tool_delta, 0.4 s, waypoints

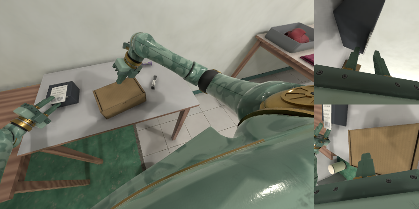R -179 389 384, -61 79 -7, 59 51 63, 0. L -502 454 311, 31 18 93, -5 -98 20, 34. Base. Camera 536, 0 84 54, 100 0 0

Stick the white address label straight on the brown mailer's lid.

R500500500 L500500500500500500466 B500500500
